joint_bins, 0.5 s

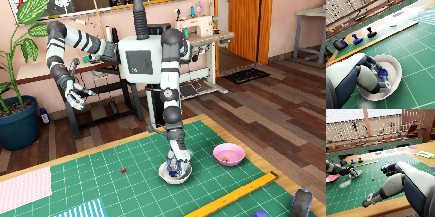R joints 135 28 30 101 -19 -10 7, 551 -6 207, -17 82 -54, 97 23 5, 81, tips 13 -10 103, 18 89 104, 3 90 105, -11 90 102. L joints 121 11 -6 83 11 5 50, 657 360 5, 36 -24 -90, -54 -84 1, 13, tips 14 -21 91, 14 -56 92, 5 -37 57, -9 -35 50. Torso joints 678. Camera 1252 638 580, -81 -39 -45, -38 92 -11

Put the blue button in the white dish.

128 128 128 128 128 128 128 255 128 128 128 128 128 128 128 128 128 128 128 128 134 128 127 131 128 126 127 45 128 130 128 128 124 129 128 128 128 128 128 128 128
